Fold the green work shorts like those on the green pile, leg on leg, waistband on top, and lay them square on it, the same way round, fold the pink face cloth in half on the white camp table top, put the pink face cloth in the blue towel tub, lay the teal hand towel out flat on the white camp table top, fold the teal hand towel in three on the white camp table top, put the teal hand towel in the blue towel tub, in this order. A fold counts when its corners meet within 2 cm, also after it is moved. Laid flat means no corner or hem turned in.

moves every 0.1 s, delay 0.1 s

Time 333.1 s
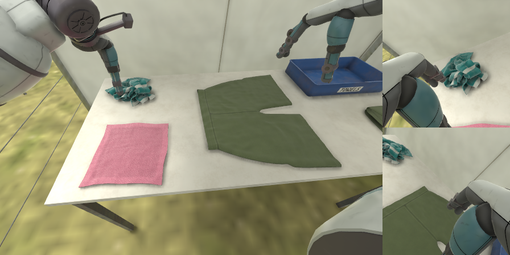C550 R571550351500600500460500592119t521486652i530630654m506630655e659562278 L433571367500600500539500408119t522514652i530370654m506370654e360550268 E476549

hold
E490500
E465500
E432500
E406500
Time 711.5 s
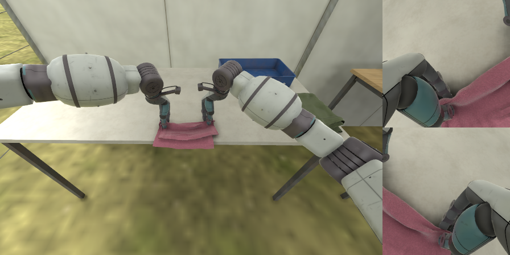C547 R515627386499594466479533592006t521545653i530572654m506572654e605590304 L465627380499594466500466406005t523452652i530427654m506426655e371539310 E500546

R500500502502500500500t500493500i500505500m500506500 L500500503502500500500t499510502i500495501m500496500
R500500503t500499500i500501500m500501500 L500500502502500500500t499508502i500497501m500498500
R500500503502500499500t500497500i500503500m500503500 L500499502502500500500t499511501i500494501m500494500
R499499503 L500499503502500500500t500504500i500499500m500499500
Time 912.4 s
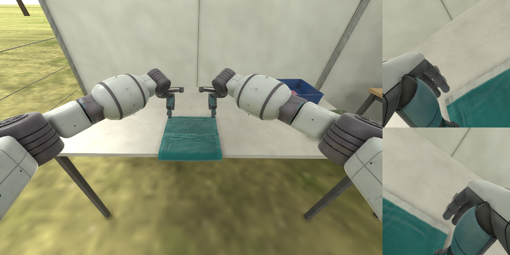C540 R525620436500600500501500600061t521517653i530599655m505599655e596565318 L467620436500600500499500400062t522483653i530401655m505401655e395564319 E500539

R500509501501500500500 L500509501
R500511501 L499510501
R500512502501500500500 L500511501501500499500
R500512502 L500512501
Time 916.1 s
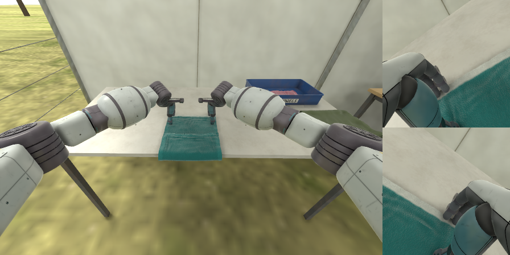C540 R525632438500600503501497600061t521518653i530599655m505599655e594572317 L467632438500600503499503400061t521483653i530401655m505401655e396570318 E500539

R500504501497500500500 L500504501497500500500
R500504501498500500500 Lm501500500
R500504500 L500504500499500500500
Li500499500
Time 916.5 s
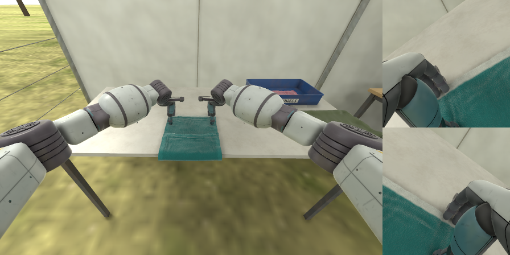C540 R525632438500600499501501600063t522516653i530599655m505599654e592571318 L467632438500600500499500400061t521483653i530401655m505401654e397570319 E500539

Rt500499500 L500505500
Lt501501501m500499500
Rt499500500m501500501
hold
Lt501501500
hold
L499505500t500500499
R500505499t500507500i500496500m500498500 L499505499t500494499i500504500m500502500
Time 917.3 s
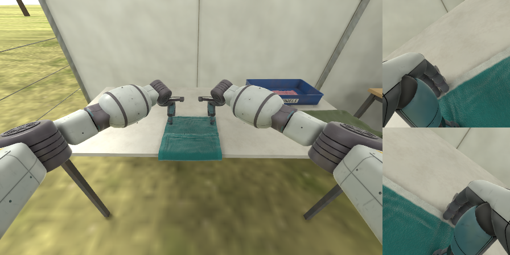C540 R525632438500600499501501600063t522516653i530599655m506599655e592572318 L467632438500600500499500400062t521483654i530401655m506401654e398570319 E500539

R500505498t500515499i500491499m500495499 L499505498t501486498i500509499m500504499
R500505498t501523496i500485498m500492498 L500505498t502477497i500515498m500508499
R501505498t502524495i500484497m500490498 L500505498t502476496i500516498m500509499
R501504498i500487498m500491499 L499504498t501482496i500513498m500509499
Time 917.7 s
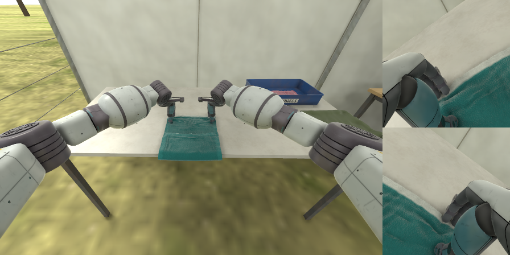C540 R525633437500600499501501600032t523536651i530586653m506591653e593572318 L467632437501600500499500400033t523464651i530414653m506408653e397570318 E500539

R501503498t500509499i500492499m500492500 L499504498t500490498i500509499m500508500
R500503498t499500501i500497500 L499504497t499499501i500504500
R500503497t499497502i500500501m500497501 L499504497t499504502i500500501m500503501
R500504497t499495502 L499504498t499506502m500502501
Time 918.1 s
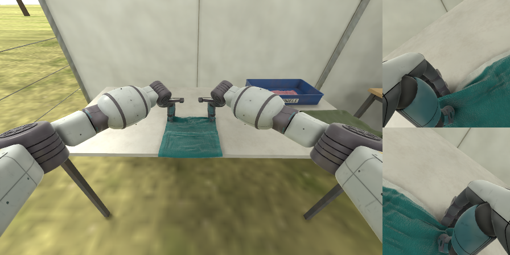C540 R525633436500600499501501600018t523543650i530580652m506583652e594572317 L467632436501600500499500400017t523456650i530421653m506415653e396571318 E500539

R501504498t499495502i500501501 L500505498t499505502i500498501
R501505498t499493502i500502501m500501501 L500505497t499507502i500497501m500500501
R501505498t499493502i500505501m499503501 L499505497t499507502i500495501m500498501
R500505498t499492502i500503502m499501502 L499506497t500509502i500496501m500500501
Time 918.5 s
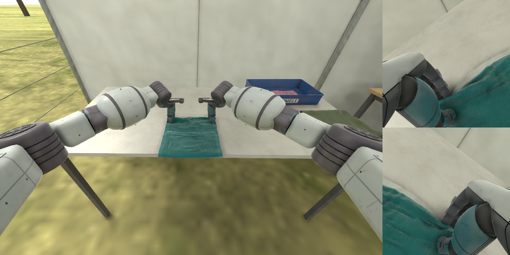C540 R525633435500600499501501600023t522538652i530581654m506583653e594572317 L467632435501600500499500400023t522461652i530419654m506416654e395571318 E500539

R500505497t500497501i500500501m500499501 L499506498t500504502i500500501m500502501
Rt500501500i500501500m500501500 L499505498t500499500i500500501m499500500
R501506498t501512498i500494498m500497499 L499506498t501490498i500506499m500502499
R501506498t502520495i500488497m500495499 L499506498t502481495i500512497m500506498
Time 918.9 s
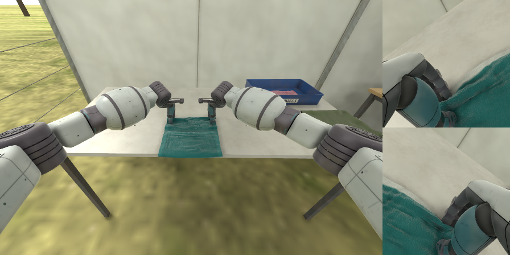C540 R525633435500600499501501600028t521535653i530583654m506584654e595572317 L467632434501600500499500400026t521463653i530417655m506417654e394571317 E500539

R500505498t502523493i500486496m500493498 L499505498t502478494i500515496m500507498
R500504498t502517494i500489497m500494499 L500505498m500506499
R500504497i499491497m500496499 L500504498t501489496i500508497m500505499
R501504497 L499504497t501489496i500509497
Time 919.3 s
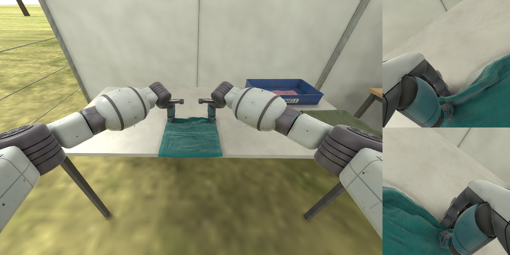C540 R525633433500600499501501600005t523551649i530575652m506577652e596573316 L467632433501600500499500400004t523449650i530426652m506423652e394571317 E500539

R501504497t501511497m500497500 L499504497t501488496i500510497m500504499
R501504498i500490498 L499504498
R501505498t501512496i500489497m500497500 L500504498t501488496
R501505498t501512496i500488497m500496500 L500505497t501487495i499512496m500504499
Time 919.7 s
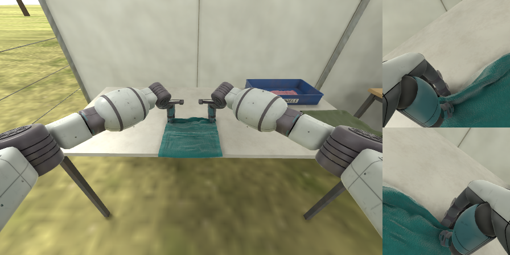C540 R525633433500600499501501600004t522551650i529575653m506576652e597573316 L467632432501600500499500400003t523448650i530425653m506425652e393571316 E500539

R501505497t501513495i500487496m500496499
R501505497 L499504498
Rt502514495i500487496m501496499 L499505498
hold
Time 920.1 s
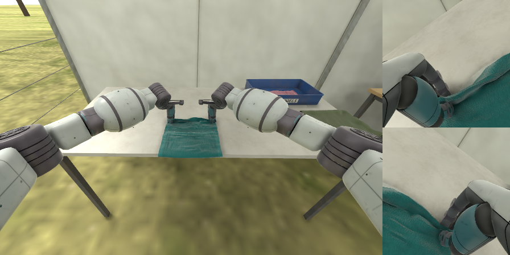C540 R525633432500600499501501600003t522551650i530575653m506574652e597573315 L467632432501600500499500400003t523448650i529425653m506426652e392571316 E500539

Lm501504499
Rt501515495i500486496m500496499
Rt501515494
hold
Rt501516494i499485495m500495499
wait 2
Rt502517494
Ri500484495
Rt502517493m500495498
Rt502518493
R500503499 L500502499
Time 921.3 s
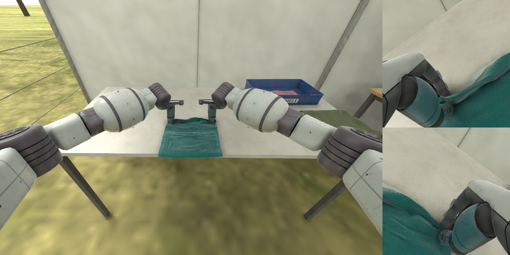C540 R525633432500600499501501600002t523551651i530574655m506572653e598573315 L467632431501600500499500400002t523448650i529425653m506426653e392571316 E500539

R500498497501500499500i499484494 L500497498501500501500
R500493496503500499500 L499492497502500501500
R500488495504500500500i499483494m500494498 L499487495503500500500i500513496
R500485494504500500500 L499485494504500500500
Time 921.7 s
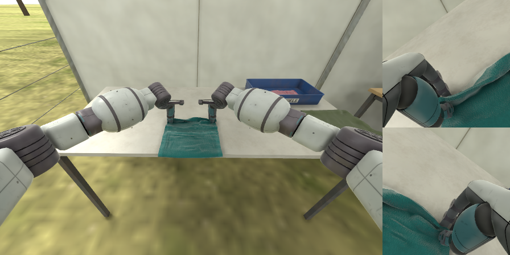C540 R525630430500600502501498600001t523551651i530574655m506572653e599573314 L467630430500600502499502400002t523448650i529425653m506426653e391571315 E500539

R500486493504500500500 L499486492504500500500
R500486491505500500500t502519493 L500486491505500500500t501486495m500504499
R500486488506500500500 L500486489506500500500
R500486486507500500500 L500486486507500500500e483497491
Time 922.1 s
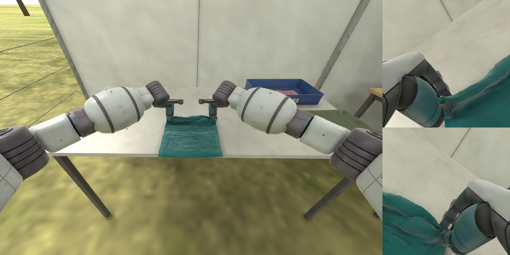C540 R525624427500600509501491600001t522552651i530574655m506571654e604572312 L466624427500600509499509400002t523449650i530426653m506426653e386570312 E500539

R499486484507500500500e516498491 L500486483507500500500i500514496
R500488482507500500500i499482493m501494497e518498489 L500488482507500500500t501485494m500505498
R500490481508499500500 L500492481507500500500
R500495481508500500500 L500496481507500500500m500505498
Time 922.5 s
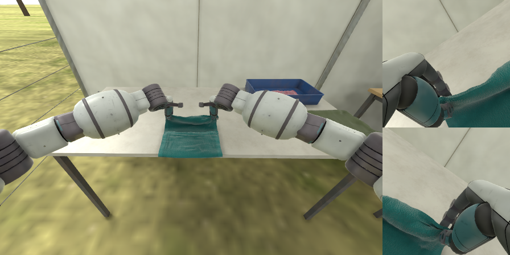C540 R525618420500598520501480598001t522552651i529575655m506572654e611572307 L467618420500598520499520402002t523449650i530426654m506426653e378570308 E500539

R500497480508500500500 L500498480508500500500i499514495
R499498479508500500500 L500498480508500500500
R499498479508500499500 L499499479508500500500
R499500478508500499500e512506488 L499498478508500500500e486506486
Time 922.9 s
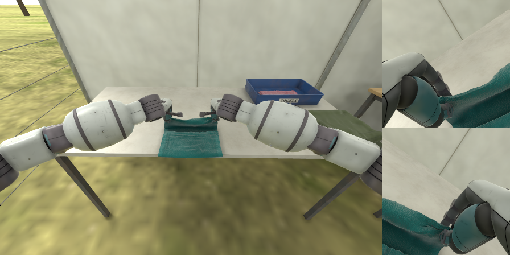C540 R525616412500595532501468595000t522552651i529575655m506572654e618575301 L466616412500595532499532405002t523449650i529426654m506427653e372573302 E500539

R500500479508500500500e512506487 L499500478508500500500e486506486
R499501480508500500500e511508487 L499501480508500500500e488508487
R499503480508500500500e509510487 L499504481508500500500e490510487
R499505481508500500500e508511487 L500506482508500500500e491511487
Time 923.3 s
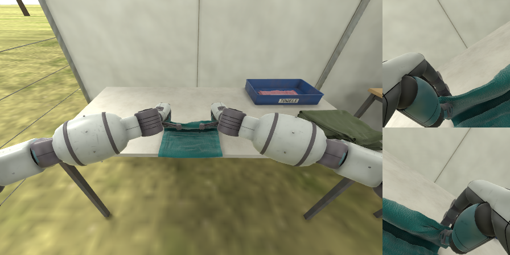C540 R525616404501590544501456590000t522553651i529575655m506572654e623578296 L466616404500590543499543410002t523448650i529426654m506427653e366576296 E500539

R499508482508500500500e507512487 L500507482508500500500
R500510483508500499500 L500509482508500500500
R500510484508500499500 L500510484508500500500
R500511485507500500500 L499511486507500500500
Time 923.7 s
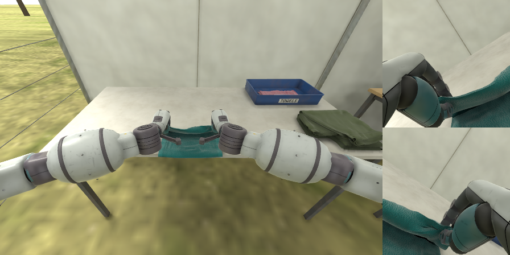C540 R525619396501584554501446584000t522553651i529575655m506572654e626583290 L466619396500584554499554416002t523448650i529425654m506427653e362581291 E500539

R499511487507500500500 L500511487507500500500
R500511488507500500500 L499511488507500500500
R500511489507500500500 L500511489506500500500
R500510490506500500500 L500510490506500500500e499508493
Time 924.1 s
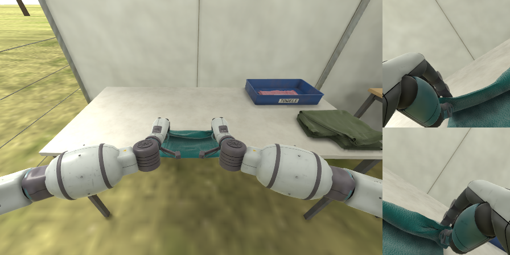C540 R524623391501578562501438578000t522553651i529576655m506572654e628589285 L465623391501578562499562422002t523448650i529425654m506427653e361587285 E500539

R499511491505500500500 L500510491506500500500
R500511492505500500500e500507494 L499510492505500501500
R500510493505500500500 L499510493504500500500
R500506495504500500500 L500507495503500500500
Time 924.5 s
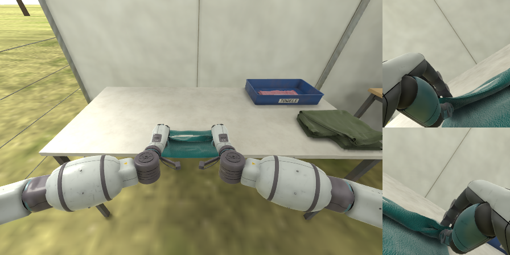C540 R524627387501573568501432573000t522553651i529576655m506572654e628593281 L465627388500573568499568427002t523448650i529425654m506427653e360591282 E500539

hold
hold
hold
R500500501496500500500 L499500501496499500500
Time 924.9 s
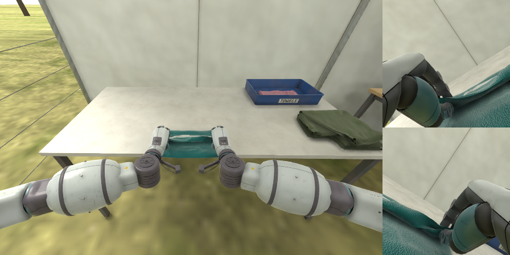C540 R524628387501571570501430571000t522553651i529576655m506572654e628595280 L465628387501572570499570428002t523448650i529425654m506427653e360592281 E500539

R500499502492500500500t501515494i500482494 L499499502493499500500
R500498503491500500500t501512496i500485495m500495498 L500498502491500500500
R500499502491500500500t501510496i500486495m500496498 L500498502491500500500
R500498501491500500500t500506498i500488496m500497499 L500498501491500500500
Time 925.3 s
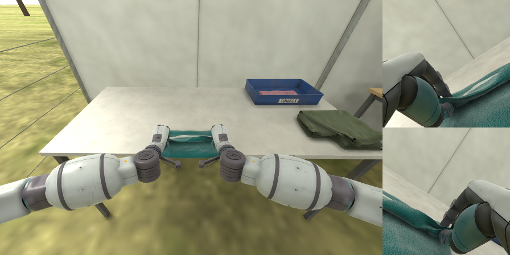C540 R524628387501578562501438578001t522553651i529576655m506572654e628593282 L465628387500578562499562422002t523448650i529425654m506427653e360590282 E500539

R500498501490500500500t500498500i501493498m500498500e501488509 L500498501490500500500t501487495i500514495e499487508
R501499501490500500500t499492501i501496499m500500501 L500498501490500500500t501488496i500513496m500504499
R501498502491500500500t499491501i500497499m500501500 L500498502490500500500t500490497i500511496m500503499
R500499502491500500500t499493502 L501499502491500500500t500492498i500510497
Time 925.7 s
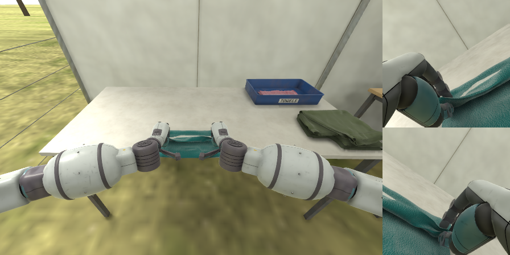C540 R524628387501586551501449586005t522547652i530573655m506572655e628588285 L465628387500586551500551414002t523449650i530426654m506427653e360586286 E500539

R500498502490500500500t499494502i499500500m500502500 L500498502491500500500t500492498i500509497
R500499501490500500500t499495501i500502500m500502500 L500499501491500500500t500497499i500507498m500502500
R500498501491500500500t500498500 L500499501490500500500t499505501i500503499m500499500
R500499501491500500500i500503500m500503500e498489508 L500499501490500500500t498511502i500499500m500497501e502488508
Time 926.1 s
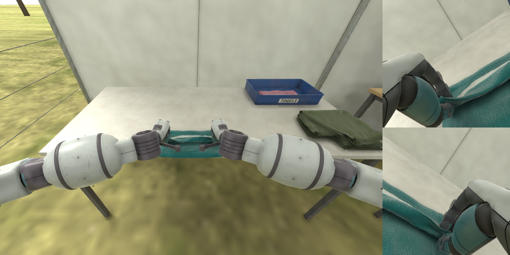C540 R524628387501592538501462592014t521539654i529574654m506574655e628585288 L465628387500592538499538408003t523449651i530426654m506426654e361582288 E500539

R500499500490500501500t501501499i500501500m500501500 L500498500491500500500m500498500
R500499500490500500500t500498499i500504500m500504500 L500499500491500500500t499511502i500494501m500496501
R499500499491500500500t500500499i500501500m500501500 L500500499491500500500t500504500i500498500m500499500
R499499500491500500500t500496500i500504500m500504500 L500499499491500500500t500505500i500496500m500496500
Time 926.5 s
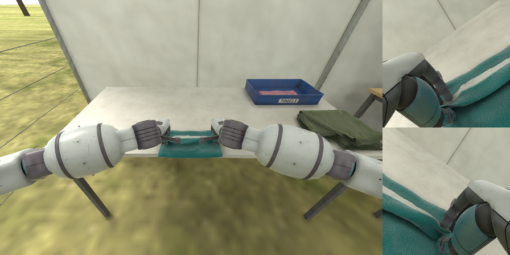C540 R524628387501597525501475597017t521539653i530577654m506577654e627581291 L465628387500597525499525403018t521461653i530423655m506423654e362579292 E500539

R500500499491500500500t500498500i500502500m500502500 L500499499490500500500t501500500i500500499m500499500
R501500499490500500500t500495500i500505500m500505500 L500500499490500500500t500503500i500496500m500496500
R500499498490500500500t500498500i500502500m500501500 L500500499491500500500t500501500i500498500m500498500e504491508
R500499498491500500500t500496500i500504500m500504500e496491508 L500499498491500500500t500505500i500495501m500495500
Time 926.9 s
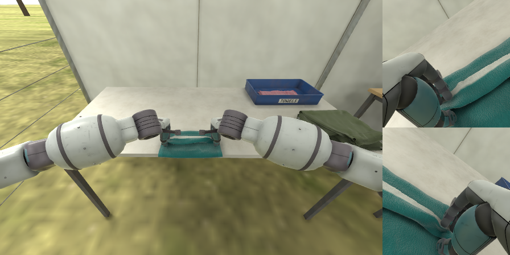C540 R524628386501599512501488599025t521536653i530580654m506581654e625579294 L465628386500599512499512401023t521464653i530420654m506420654e364576294 E500539

R500500497491500500500t500498500i500502500m500501500 L500499497491500500500t500502500i500499500m500499500
R500500497491500500500t500495500i500505500m500505500 L500500496490500500500t500504500i500496500m500496500
R500500496491500500500t501493500i500507500m500507500 L500500496491500500500t500506500i500494500m500494500
R500500497494500500500t501492500i500508500m500508500 Lt500509500i500491500m500491500
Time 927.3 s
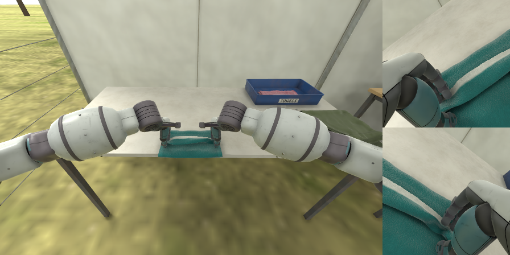C540 R524628384501600498501502600032t521532653i530585654m506584655e623576297 L465627384500600498499498400030t521467653i530417654m506416654e365573297 E500539

Ri500506500 L500500499498500500500
Rt500497500i500504500m500503500
Ri500503500 L500500500
hold
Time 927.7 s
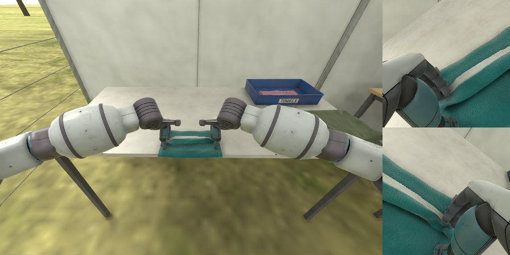C540 R524628383501600495501505600046t522525653i530592654m506591654e623575298 L465627383500600495499495400046t521475653i530409654m506409654e366572298 E500539

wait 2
R500500498 L500500498
R500500496i500499500 L500500496
R500500495 L500500495
R500501494 L500500494
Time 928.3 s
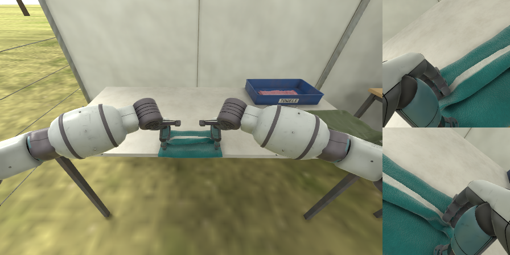C540 R524628382501600495501505600047t521525653i530593654m506591654e623575297 L465627382500600495499495400046t521475653i530409654m506409654e366572298 E500539

R499501493 L500501494
R499501493500500501500i501499500 L500501493
R500500493 L500500493
R500500492 L500500492
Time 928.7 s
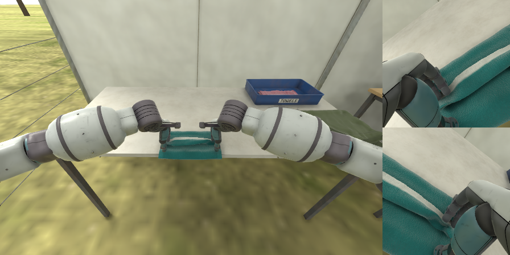C540 R524628380500600495501505600047t521525653i530592654m506591654e624576296 L465628380500600495499495400046t521475653i530409654m506408654e365573297 E500539

R500500491i500499500 L500500492
R500501492 L500500492
R500501493i500498500 L500500492
R500500492i500499501e503497499 L500501492e497497498
